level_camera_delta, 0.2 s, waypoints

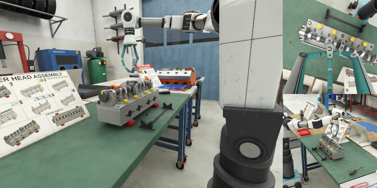R -62 52 851, 0 100 -1, -63 -1 -78, 16, tips 0 -15 198, 13 7 199, -11 7 198. Base. Camera 1083, -1 23 97, 100 4 0

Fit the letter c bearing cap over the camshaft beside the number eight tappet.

R540509569500524499484t500507498i489490495m505498499 B500500500
